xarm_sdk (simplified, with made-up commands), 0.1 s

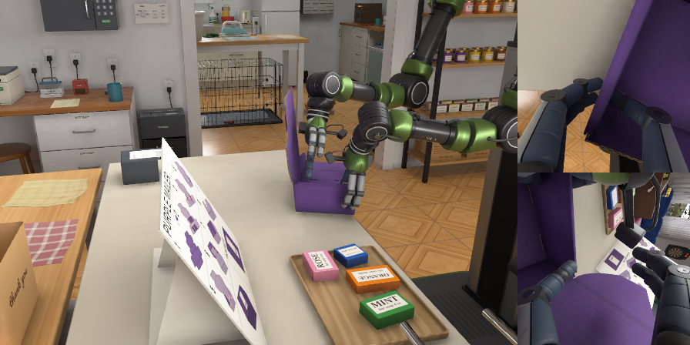R 637 84 138, 34 80 -50, 1 53 85, 73, tips 0 -45 146, 12 45 147, -12 45 147. L 551 123 34, 19 9 -98, -10 -99 -11, 5, tips 0 11 142, 12 -9 145, -12 -14 146. Base. Camera 1019 1158 545, -20 -91 -36, -98 22 -1
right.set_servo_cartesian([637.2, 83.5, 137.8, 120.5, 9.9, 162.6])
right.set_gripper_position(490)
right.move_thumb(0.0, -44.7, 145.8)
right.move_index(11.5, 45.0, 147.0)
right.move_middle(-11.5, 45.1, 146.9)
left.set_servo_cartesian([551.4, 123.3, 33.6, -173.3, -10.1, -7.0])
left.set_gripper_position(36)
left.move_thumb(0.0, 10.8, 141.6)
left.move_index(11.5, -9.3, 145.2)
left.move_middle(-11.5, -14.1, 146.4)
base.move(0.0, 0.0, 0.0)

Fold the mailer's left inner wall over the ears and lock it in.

right.set_servo_cartesian([641.3, 73.9, 107.7, 116.7, 5.0, 152.1])
right.set_gripper_position(453)
right.move_thumb(0.0, -41.7, 145.8)
right.move_index(11.5, 41.0, 147.0)
right.move_middle(-11.5, 40.1, 146.9)
left.set_servo_cartesian([550.3, 124.0, 30.4, -173.3, -9.9, -6.8])
left.set_gripper_position(1)
left.move_thumb(0.0, 5.5, 139.7)
left.move_index(11.5, -6.8, 144.1)
left.move_middle(-11.5, -5.8, 143.6)
base.move(0.0, -0.2, 0.0)
